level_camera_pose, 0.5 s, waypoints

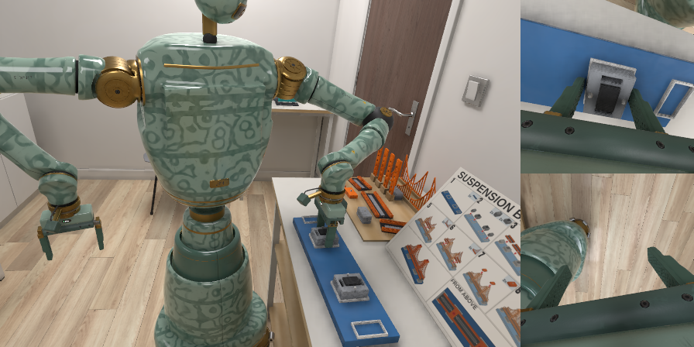R -461 586 685, 0 100 0, -92 0 -40, 110. L 212 553 750, 1 100 0, -15 0 99, 64. Base. Camera 1376, 2 44 90, 100 -5 0
R385647421500600500408500460110 L553638438501600500485500599064 B500500500

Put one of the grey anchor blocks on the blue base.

L558629442501600500486500599064
